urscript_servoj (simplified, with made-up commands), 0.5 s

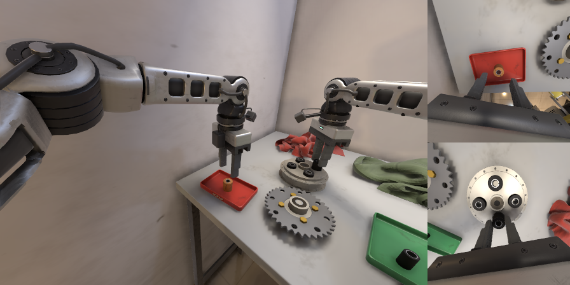R joints 114 33 -119 54 -65 90 -76, 572 -306 78, 0 0 -100, 100 4 0, 27. L joints 118 -1 -117 60 -52 83 -7, 507 -19 84, 0 0 -100, -85 -52 0, 49. Torso joints 229. Base. Camera 132 5 335, 91 4 -42, 5 -100 0
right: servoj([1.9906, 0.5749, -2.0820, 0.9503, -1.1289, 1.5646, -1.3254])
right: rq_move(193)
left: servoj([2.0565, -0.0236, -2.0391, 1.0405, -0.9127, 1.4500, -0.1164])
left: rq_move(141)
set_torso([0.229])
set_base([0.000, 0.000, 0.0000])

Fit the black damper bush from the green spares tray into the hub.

right: servoj([1.9688, 0.5835, -2.0903, 0.9687, -1.1338, 1.5314, -1.2345])
right: rq_move(255)
left: servoj([2.0533, -0.0274, -2.0394, 1.0316, -0.9123, 1.4534, -0.1203])
set_base([0.000, 0.000, -0.0001])
